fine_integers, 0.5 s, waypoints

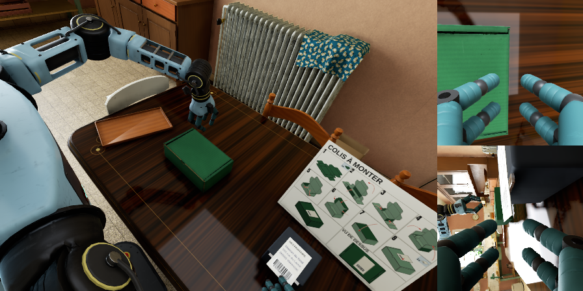R 375 -409 75, 46 87 -18, -8 -15 -98, 26, tips 18 -21 131, 19 21 131, -19 21 131, -19 -21 131. L 568 109 160, 21 2 -98, 98 6 21, 22, tips 18 19 131, 19 -19 131, -19 -19 131, -19 19 131. Base. Camera 125 -350 715, 53 44 -72, 73 -67 13
37508,-40901,7513,-17070,4291,-3563,2624,1843,-2142,13137,1857,2101,13138,-1857,2116,13130,-1857,-2117,13103,56764,10911,16032,20531,21799,2370,2166,1841,1874,13073,1857,-1912,13118,-1857,-1894,13095,-1857,1888,13094,0,0,0

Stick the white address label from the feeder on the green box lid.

39549,-40512,7411,-17083,4309,-3573,2606,1844,-2120,13188,1857,2174,13078,-1857,2147,13138,-1857,-2121,13182,56744,10919,16034,20528,21797,2361,2168,1841,1880,13050,1857,-1912,13124,-1857,-1872,13048,-1857,1910,13060,-22,-10,1
